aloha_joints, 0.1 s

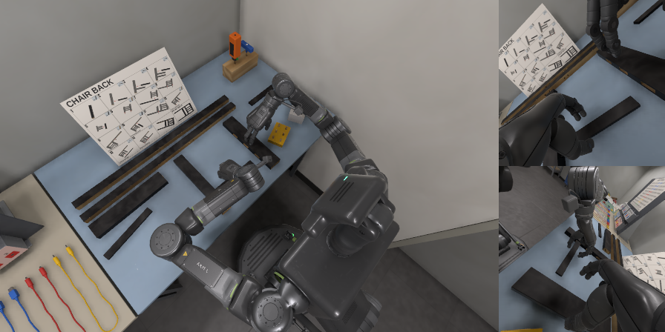R joints 62 42 -29 98 93 -99 -44, 479 -207 114, 2 0 -100, 4 100 0, 82, tips 15 -2 124, 24 95 126, 6 95 125, -10 40 66, -21 39 59. L joints 84 16 -86 116 41 -99 91, 444 -26 35, 1 0 -100, -100 3 -1, 42, tips 15 -18 125, 23 -75 125, 6 -75 125, -10 -40 66, -22 -39 59. Torso joints 202. Base. Camera 175 234 930, 25 -35 -90, -71 -70 7
[1.471, 0.278, -1.494, 2.016, 0.708, -1.727, 1.596, 0.44, 0.015, -0.018, 0.125, 0.023, -0.075, 0.125, 0.006, -0.075, 0.125, -0.010, -0.040, 0.066, -0.022, -0.039, 0.059, 1.088, 0.729, -0.507, 1.702, 1.626, -1.737, -0.760, 0.86, 0.015, -0.002, 0.124, 0.024, 0.095, 0.126, 0.006, 0.095, 0.125, -0.010, 0.040, 0.066, -0.021, 0.039, 0.059, 0.202, 0.000, 0.000, 0.000]

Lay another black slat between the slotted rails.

[1.506, 0.367, -1.444, 2.067, 0.767, -1.736, 1.560, 0.48, 0.015, -0.016, 0.125, 0.023, -0.077, 0.126, 0.006, -0.077, 0.126, -0.010, -0.040, 0.066, -0.021, -0.039, 0.059, 1.070, 0.764, -0.486, 1.775, 1.582, -1.688, -0.674, 0.85, 0.015, -0.002, 0.124, 0.024, 0.096, 0.126, 0.006, 0.095, 0.125, -0.010, 0.040, 0.066, -0.021, 0.039, 0.059, 0.202, 0.000, 0.000, 0.000]
